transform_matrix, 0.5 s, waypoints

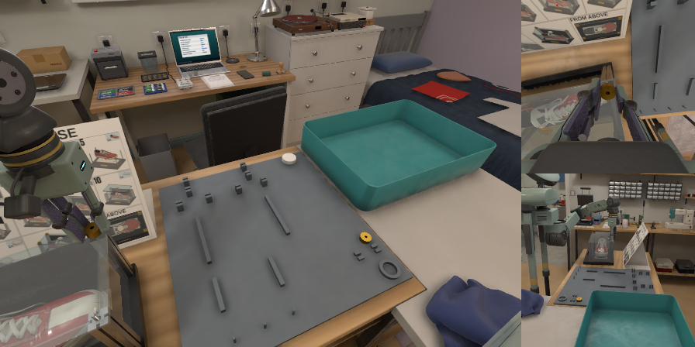R 590 90 195, 0 -1 -100, -24 -97 1, 24. Base. Head -29 41. Camera 230 -40 534, 66 -36 -66, -48 -88 0
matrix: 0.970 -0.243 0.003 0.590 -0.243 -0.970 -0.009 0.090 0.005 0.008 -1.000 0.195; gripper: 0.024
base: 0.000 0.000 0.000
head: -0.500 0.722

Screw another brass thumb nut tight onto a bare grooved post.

matrix: 0.964 -0.267 0.000 0.589 -0.267 -0.964 -0.008 0.091 0.003 0.008 -1.000 0.194; gripper: 0.035
